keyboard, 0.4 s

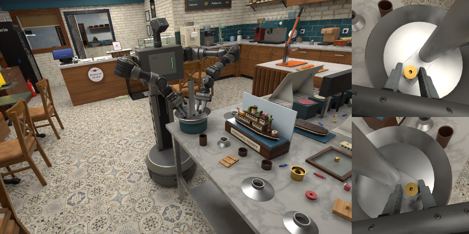R 11 556 1153, 56 79 -24, -40 0 -92, 33. L 121 558 1201, -33 79 -51, -85 -1 53, 33. Base. Camera 680, -4 44 89, 100 9 0

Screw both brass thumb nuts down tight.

R> a1 s1 q33 L> q25
